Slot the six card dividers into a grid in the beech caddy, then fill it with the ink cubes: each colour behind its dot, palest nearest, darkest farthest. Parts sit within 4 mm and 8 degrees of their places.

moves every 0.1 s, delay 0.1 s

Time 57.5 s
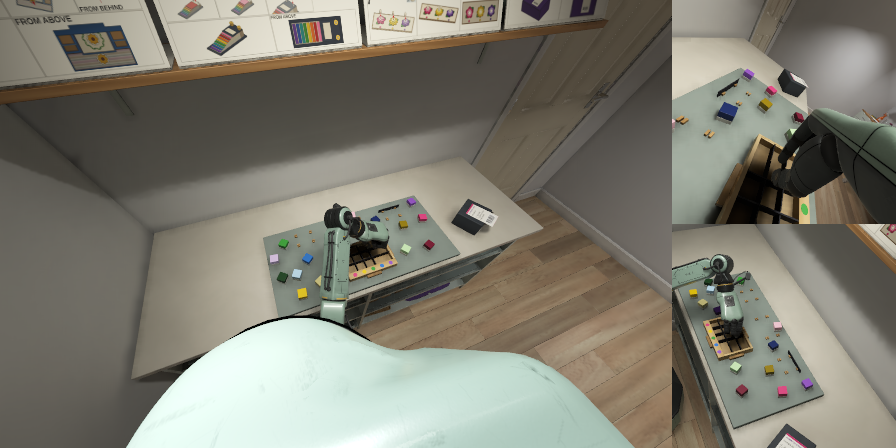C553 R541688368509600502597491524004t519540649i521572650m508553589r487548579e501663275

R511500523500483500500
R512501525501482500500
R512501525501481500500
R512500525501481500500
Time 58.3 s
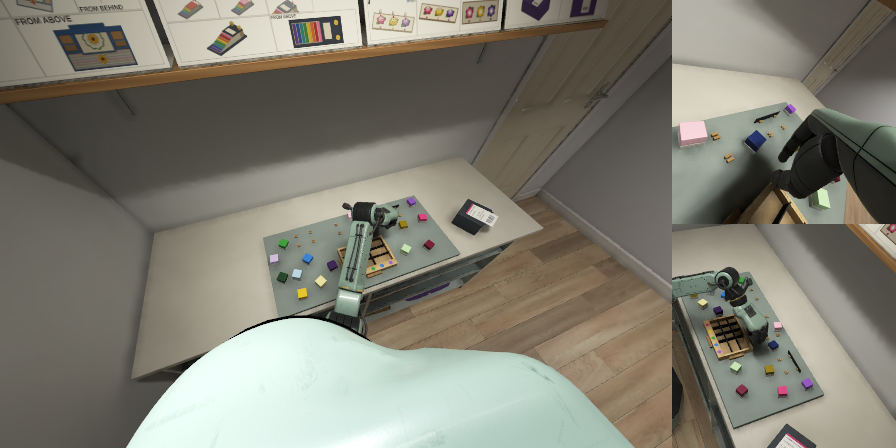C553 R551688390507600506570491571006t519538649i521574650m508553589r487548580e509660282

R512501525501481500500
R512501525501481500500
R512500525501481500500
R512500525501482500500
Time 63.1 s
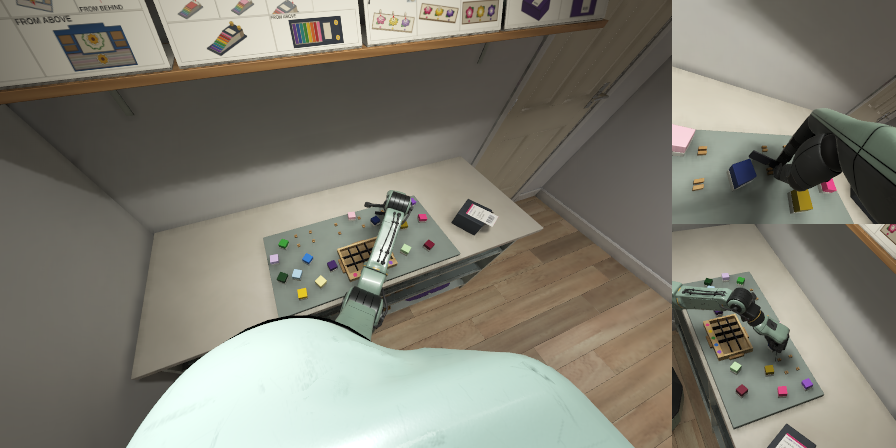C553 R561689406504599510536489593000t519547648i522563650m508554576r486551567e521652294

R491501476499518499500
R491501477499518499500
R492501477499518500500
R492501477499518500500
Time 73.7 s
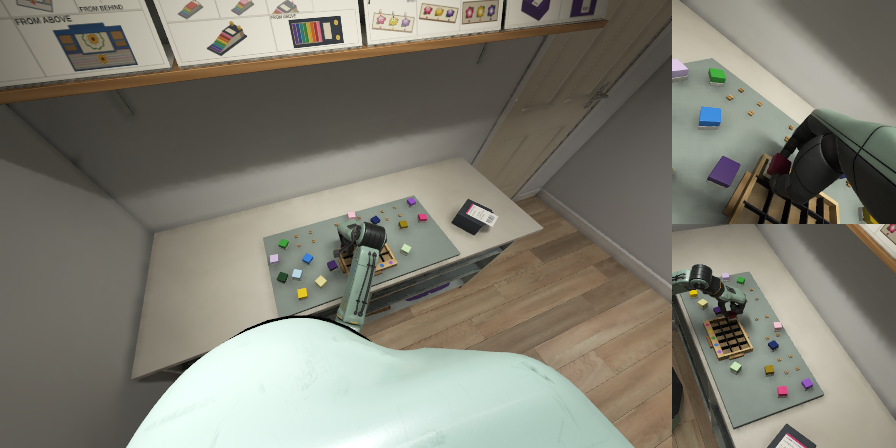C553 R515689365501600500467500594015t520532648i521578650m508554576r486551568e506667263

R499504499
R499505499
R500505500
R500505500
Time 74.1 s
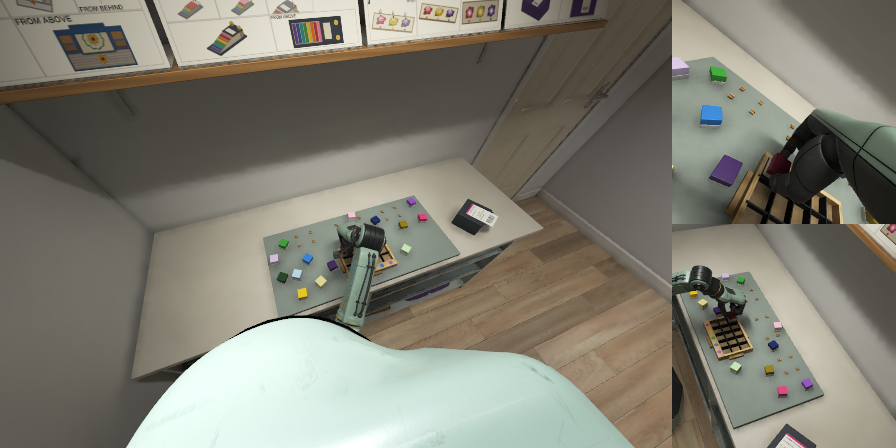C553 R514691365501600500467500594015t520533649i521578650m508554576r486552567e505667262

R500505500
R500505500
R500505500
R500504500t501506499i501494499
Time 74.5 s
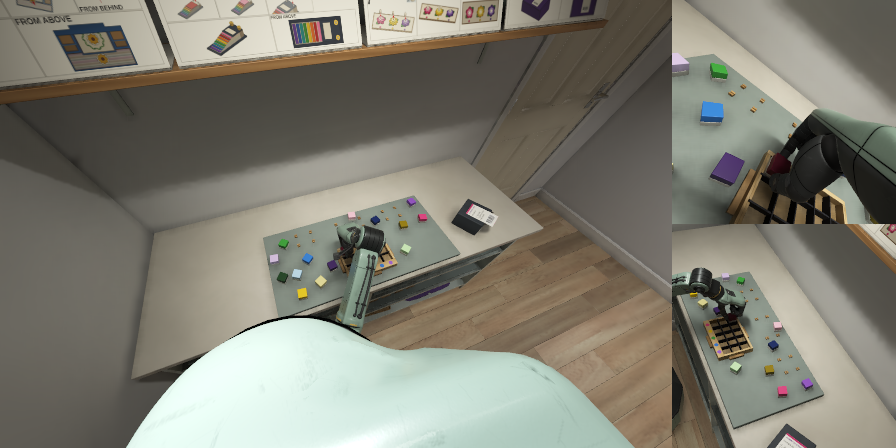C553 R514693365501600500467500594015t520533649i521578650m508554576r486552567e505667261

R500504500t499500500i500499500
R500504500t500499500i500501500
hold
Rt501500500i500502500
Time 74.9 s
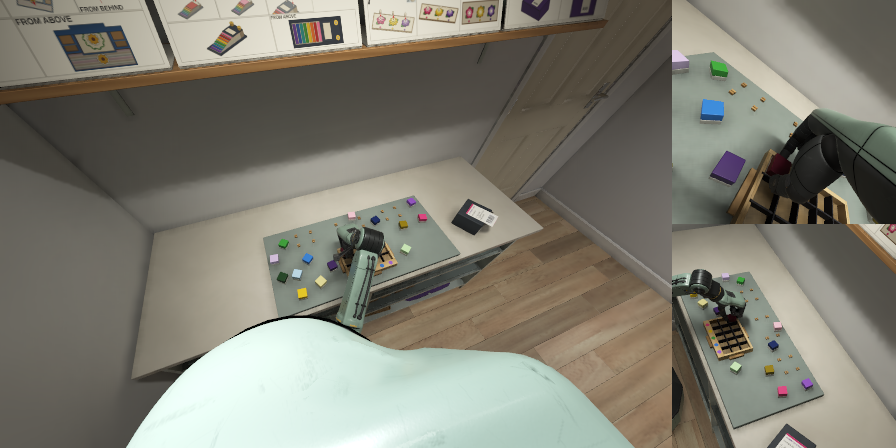C553 R514694365501600500467500594017t520530649i521579650m508554576r486552567e505667261

R500500500t501500500
Rt500496500i499506500m500500501r500500501
R500500500500500500500t500495500i499507500m500499506r500498506
Rt499497500i499505500m500500507r500497508
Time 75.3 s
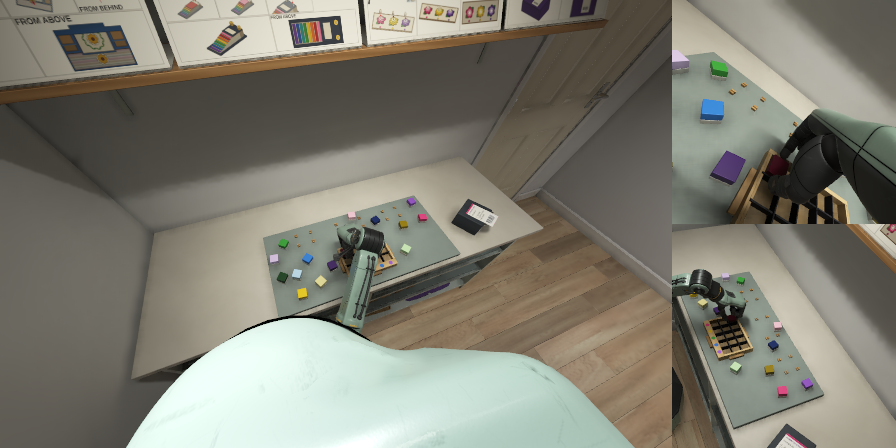C553 R514695365501600500467500594021t520528649i520583650m508554577r486552568e505667261

Ri499501500m500500507r500497508
Rm500500507r500499506
R500496501i500499500m500500503r500500504
R501488501m500500503r500500503
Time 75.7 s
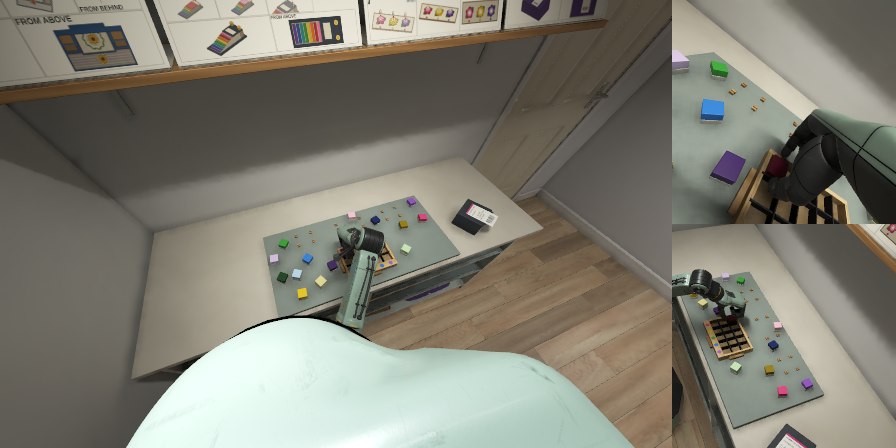C553 R514694365501600500467500594024t520526649i519586650m508553586r487548577e505667261

R508484504500501500500m500500502
R518486509500502500500
R528492515500503501500t500499500i500501500m499500502
R538497521500504501500
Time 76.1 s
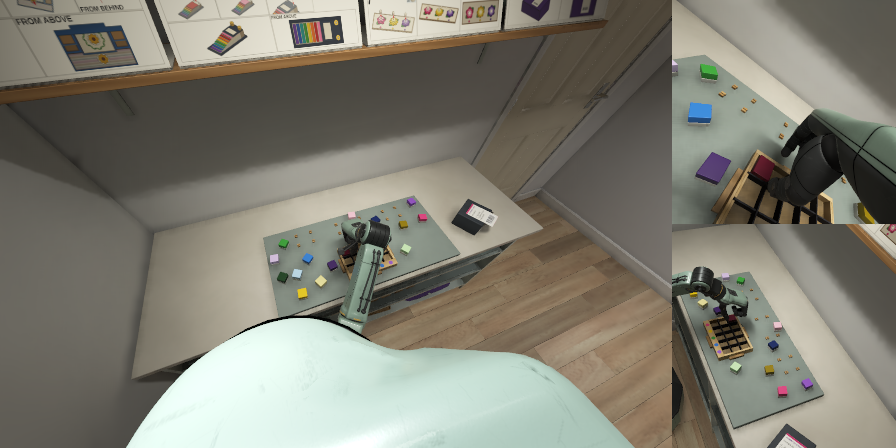C553 R520688368500600500469500595024t520526649i520586650m508553588r487548579e507666265

R543499524500504500500
R545500524500505499500
R546500525500505499500
R546500525500505499500
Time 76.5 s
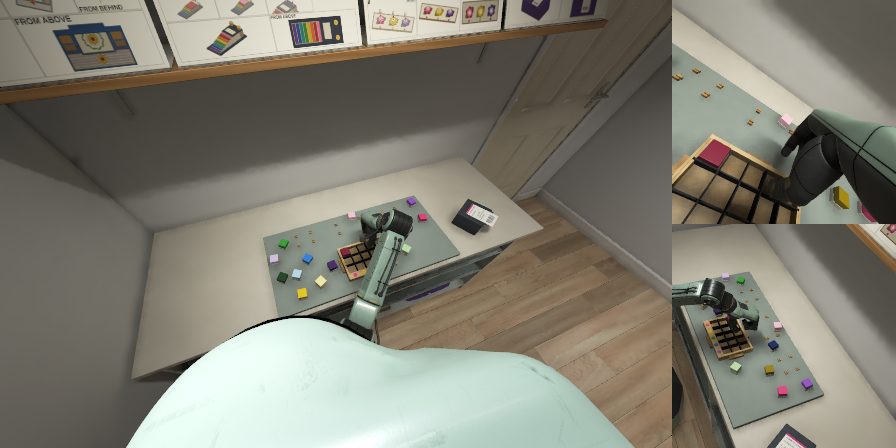C553 R539688378500600500475500597025t519526649i520587650m508553589r487548579e515662276

R546500525501505499500
R546500525501505499500
R545500525501505500500
R545500524501505499500
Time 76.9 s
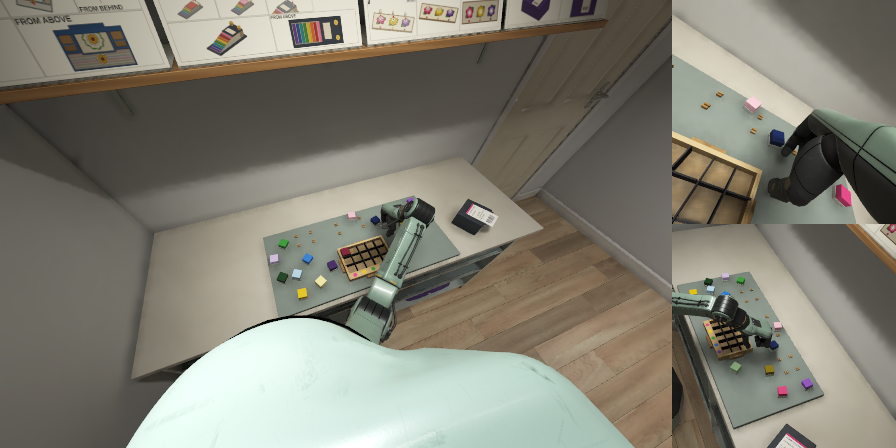C553 R559688389500600500483500598025t519526649i520587650m508553589r487548579e526654288

R543500523500505499500
R537500520500504499500
R527504515501503499500
R515509509
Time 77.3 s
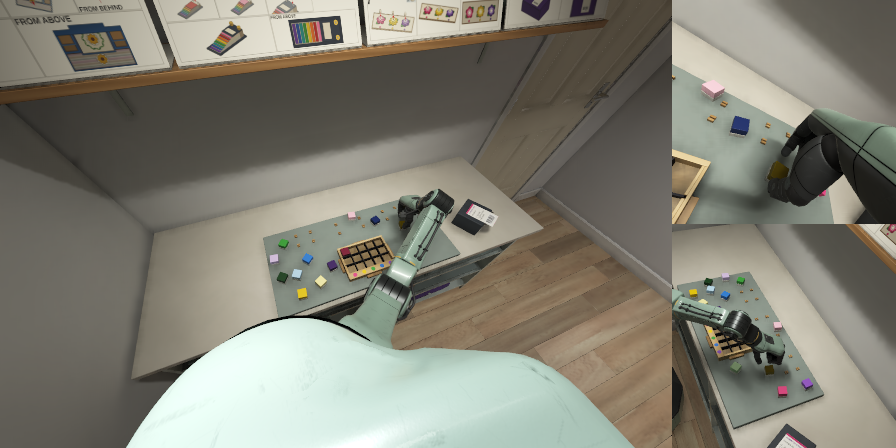C553 R577689398499600499489501599025t519526649i520587650m508553589r487548579e537643298

R505509503
R501504501
hold
R500500500
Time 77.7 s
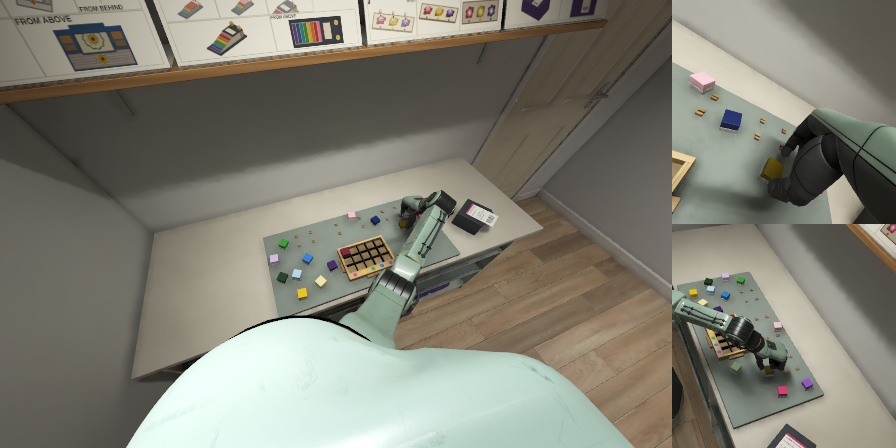C553 R580692400500600500490500599025t519526649i520587650m508553589r487548579e539640300

hold
R499504500
R499510500
R499513500500500499500t500505500i500497500
R499512500t500506500i500495500
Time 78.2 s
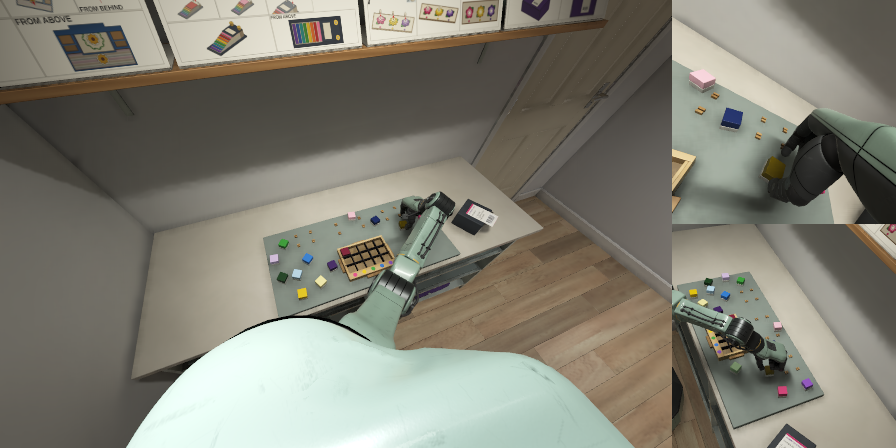C553 R580694400500600500490500599025t519526649i520587650m508553589r487548579e539641300

R499508500t500506500
Rt500505500i500495500
Rt500505500i500495500
R500500499t500505500i501495500
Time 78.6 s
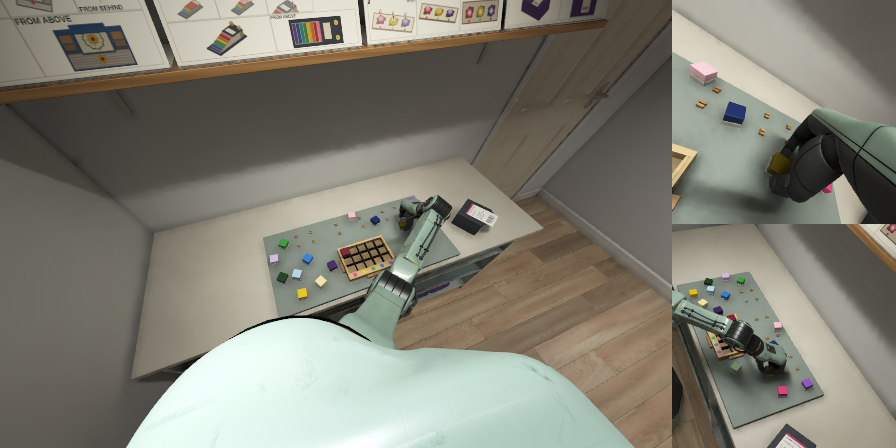C553 R580697400501600500490500599017t520532649i520582650m507553589r487548579e539641300

R500498499t500503499i500497499
R500495500t500507498i501492498m500500497r500500498
R500490500t501512496i502487496m501500496r500500496
R500484500
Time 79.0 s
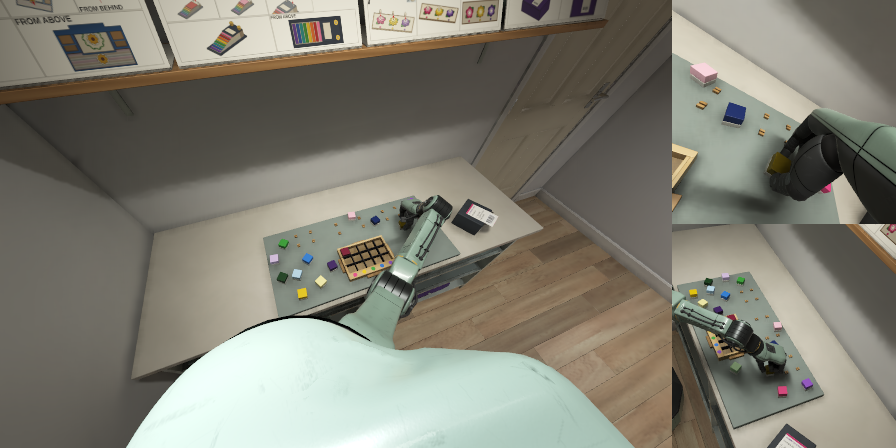C553 R580696400501600500490500599014t520533649i520581650m508553589r487548579e539641299

R498479499t501513497i501487497m500500496r500500496
R494475497i501488497m500500496r500500497
R485479491500498500500m500500496r500500497
R474489485500497501500m500500496r500501497
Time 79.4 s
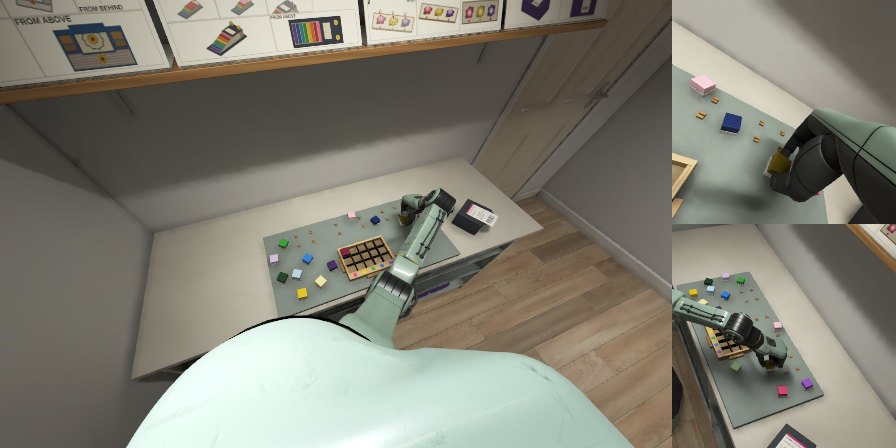C553 R578687399501600500490500599013t520534649i520580650m508553583r487548574e538642299

R465497481500496501500
R459500477500495500500m500500496r500501497
R456500475499494500500
R455501475499494501500m500501497r500501497
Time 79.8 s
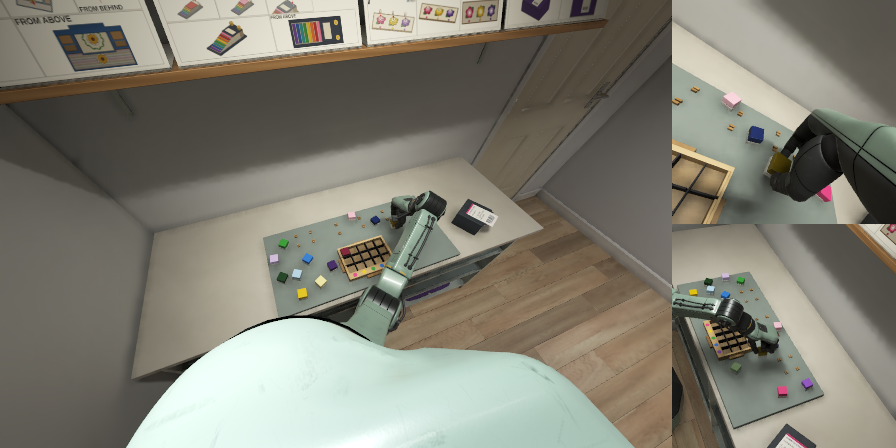C553 R564684391501600501484499599013t520534649i520580650m508553579r487549571e530651291

R456501475499495501500
R455502475499495501500
R455501475499494501500r500502499
R456501475499494501500
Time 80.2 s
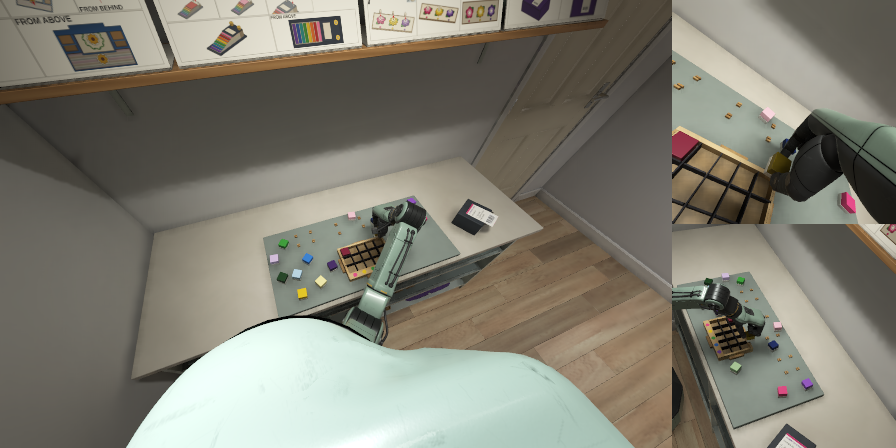C553 R545685380501600501476499597014t520534649i520580650m508554576r487550568e519659281

R459501477499495501500
R464503480499495501500
R474506486
R486510493500498501500
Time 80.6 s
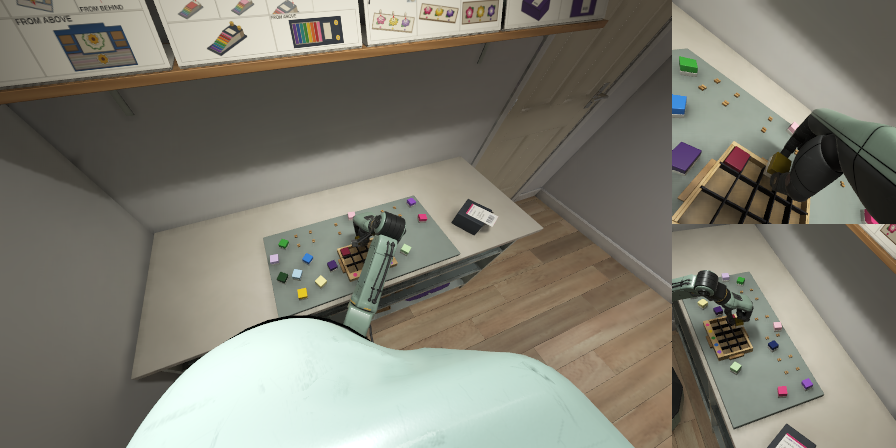C553 R527685370501600500469500595014t520534649i520580650m508554576r486552567e511664271

R495509497
R498505499
hold
R500500500
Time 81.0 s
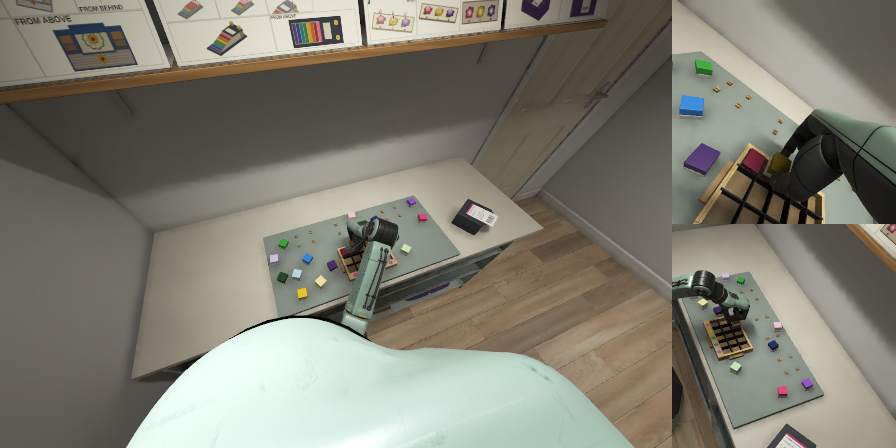C553 R523688368500600500467500594014t520534649i520580650m508554576r486552567e509665267

hold
R500501499
R500503499499501500500
R500504499499502500500
R500504500
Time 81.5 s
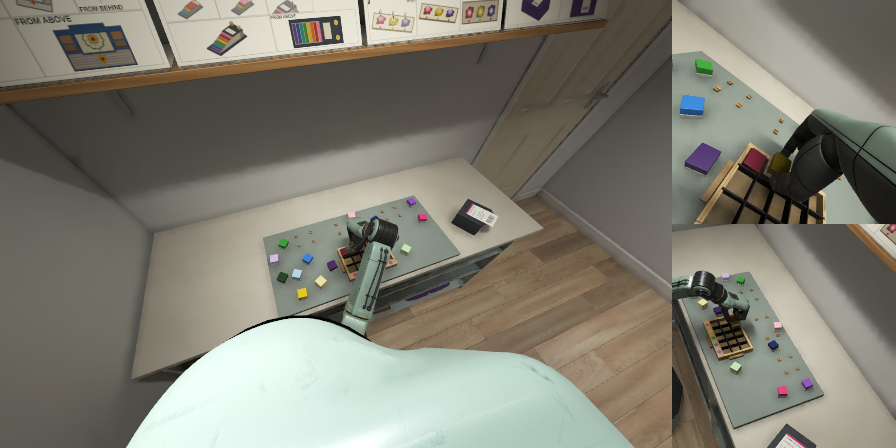C553 R523689368500600500468500595014t520534649i520580650m508554576r486552567e509665267

R500505500
R500505500
R500505499
R500505500
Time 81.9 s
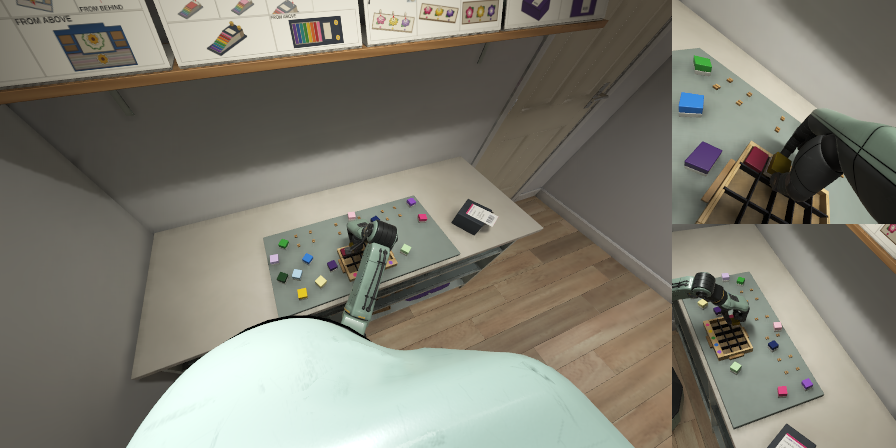C553 R523691368500600499469501595014t520534649i520580650m508554576r486552567e509666266

R500505500
R500505500
R500505500t501506499i501494499
R500505500t499500500i500499500
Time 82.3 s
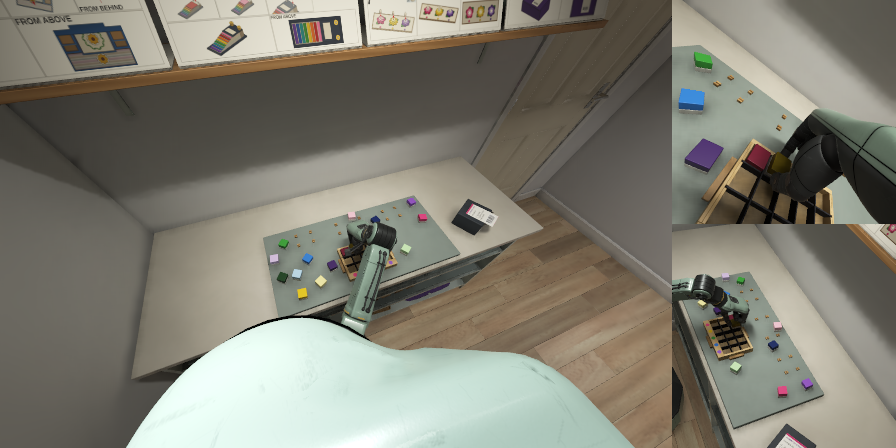C553 R523693368500600499469501595014t520534649i520580650m508554576r486552567e508666266

R500504499t500499500i500501500
R500500500
R500500500t501500500i500501500
Rt500499500i500501500
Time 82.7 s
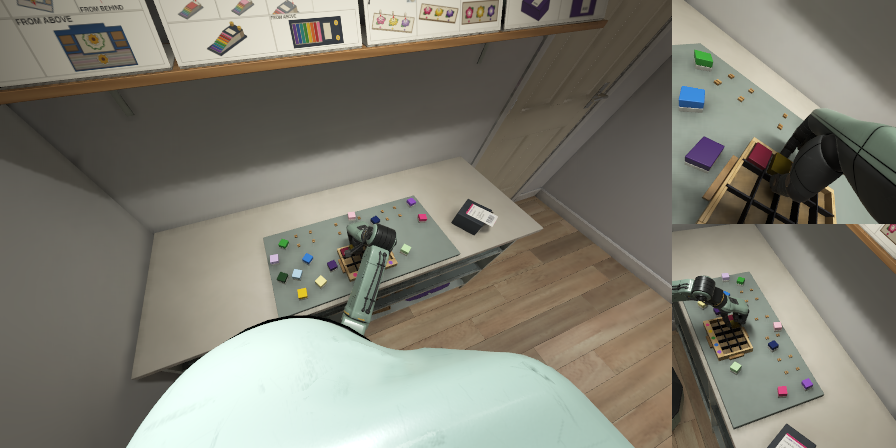C553 R523694368500600500469500595017t519532649i520581650m508554576r486552567e508666266

Rt500495500i499505500m500500501r500500501
Rt500494500i499506500m500499506r500498505
Rt500496500i500504500m500500507r500499506
Ri500500499m500500507r500499506
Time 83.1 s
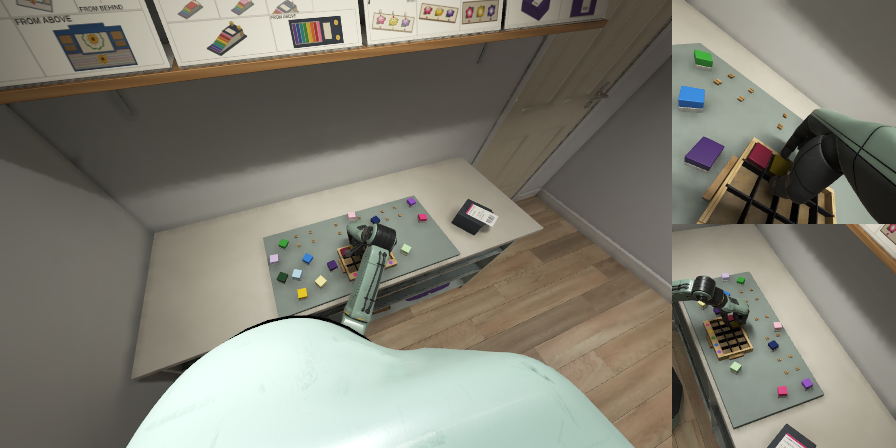C553 R523694368500600500469501595023t519528649i519586650m508553578r487552569e508666265

R499495500i500498500m500500507r500499506
R498486499i500499500m500500503r500498505
R491484496500502500500m500500503r500498505
R481487491500506500500m500500502
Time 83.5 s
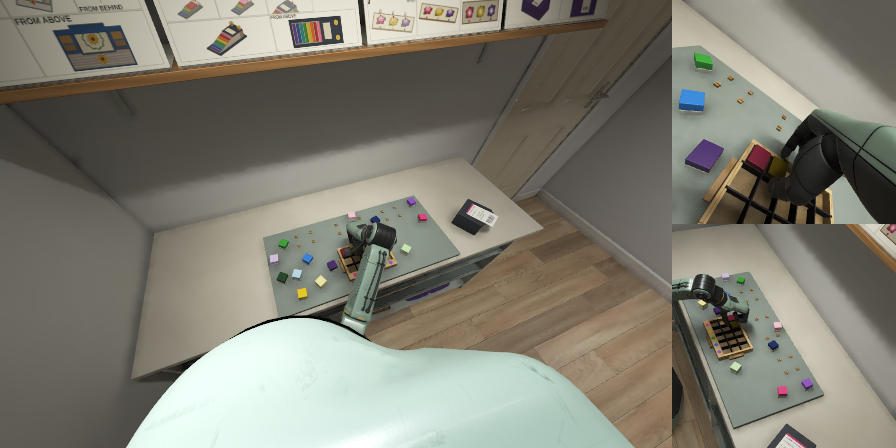C553 R523692367500600500469500595024t519527649i520586650m508553587r487550577e508666266

R470492486500509500500t500499500i500501500
R460497483500511500500m500500502
R454500480500513500500
R452500479500513500500t500499500
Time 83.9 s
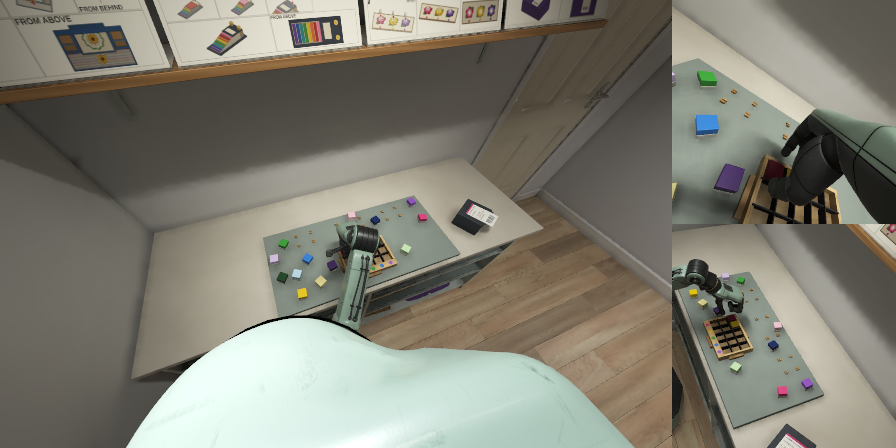C553 R510688362500600500481500598025t519526649i520587650m508553589r487548580e503668258

R454500480500513500500
R457501481500512500500
R458501482500511500500
R459500483500511501500
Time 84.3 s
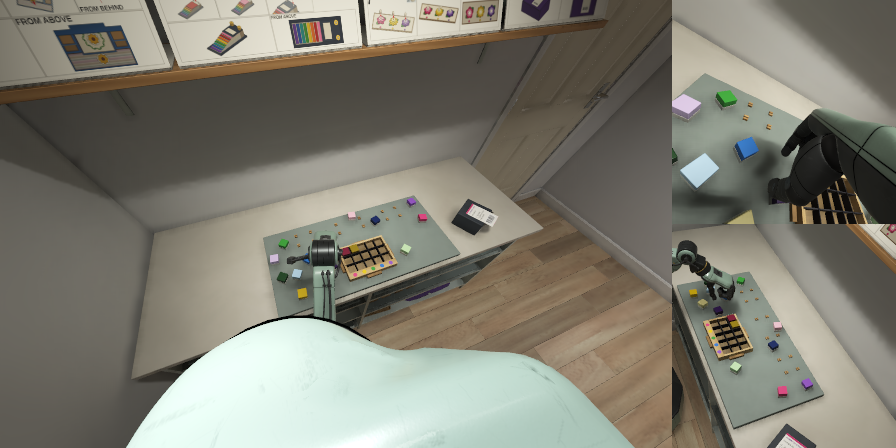C553 R490688353501600500501500600026t519525649i520587650m508553589r487548580e499669246

R460500483500512501500
R460501482500512500500
R460501483500511500500
R462501484500510501500
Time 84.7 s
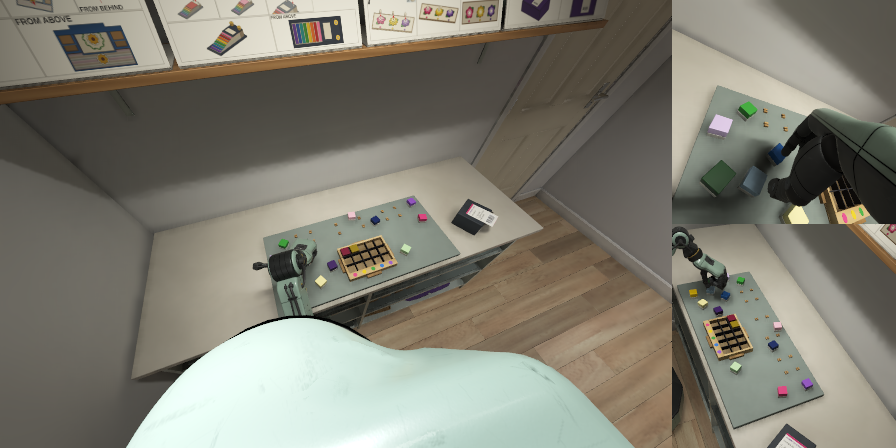C553 R472688345502600501520499598026t519525649i520587650m508553589r487548580e499669243

R464501485499510501500
R472504488499508501500
R483509493499504501500
R493510497
